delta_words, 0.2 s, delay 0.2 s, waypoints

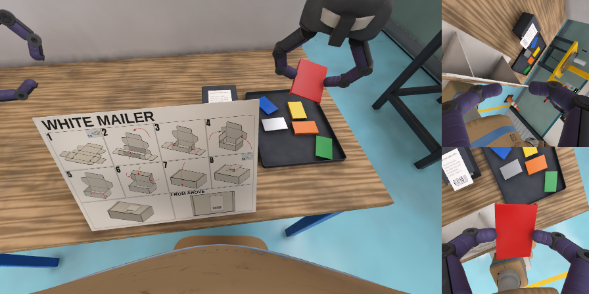R 151 224 276, 6 98 16, 94 0 -34, 43, tips 0 -31 130, 0 29 131. L -294 205 276, 67 69 27, 43 -66 62, 32, tips 0 25 130, 0 -24 130. Base. Head 0 57. Camera 536, 0 84 54, 100 0 0

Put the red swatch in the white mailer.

R left 1 cw 1 close 14t500503499i500493497 L left 1 tipaway 0 open 1t500501500i500500500 B504525516
